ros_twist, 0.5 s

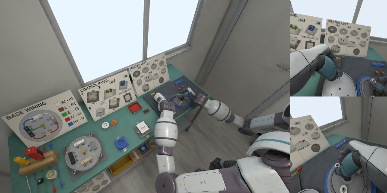R 698 -86 55, 59 36 -72, 52 -85 0, 6, tips 23 38 153, 24 73 155, 9 55 79. L 710 122 129, 16 -62 -76, -97 -24 0, 2, tips 21 -42 153, 24 -74 155, 9 -54 92. Base. Camera 242 690 1034, 49 -39 -78, -58 -81 3

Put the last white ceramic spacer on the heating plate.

right_twist: {linear: {x: 0.000, y: 0.000, z: -0.016}, angular: {x: 0.00, y: 0.00, z: 0.00}}
right_gripper: {position: 0.000}
right_thumb: {thumb_x: 0.000, thumb_y: 0.000, thumb_z: 0.000}
right_index: {index_x: 0.000, index_y: 0.000, index_z: 0.000}
right_middle: {middle_x: 0.000, middle_y: 0.000, middle_z: 0.000}
left_twist: {linear: {x: 0.000, y: 0.000, z: 0.000}, angular: {x: 0.00, y: 0.00, z: 0.00}}
left_gripper: {position: 0.002}
left_thumb: {thumb_x: 0.000, thumb_y: 0.000, thumb_z: 0.000}
left_index: {index_x: 0.000, index_y: 0.000, index_z: 0.000}
left_middle: {middle_x: 0.000, middle_y: 0.000, middle_z: 0.000}
cmd_vel: {linear: {x: 0.000, y: 0.000}, angular: {z: 0.000}}
